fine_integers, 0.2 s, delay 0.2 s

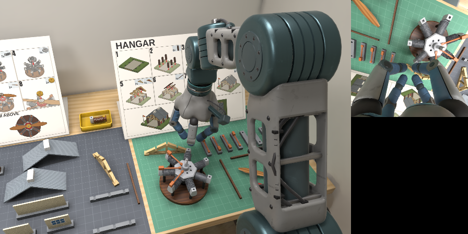R 547 -199 103, 0 1 -100, 56 83 1, 22, tips 0 -21 158, 21 0 157, 0 21 158, -21 0 157. Base. Camera 74 101 688, 65 -33 -68, -42 -91 5
54693,-19894,10257,-9104,-30010,-203,2237,0,-2051,15758,2080,0,15725,0,2086,15785,-2056,0,15746,0,0,0

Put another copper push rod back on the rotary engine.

56344,-30399,7677,-12095,-29027,-114,2257,0,-2122,15771,2093,0,15720,0,2090,15708,-2072,0,15744,-1,1,-1
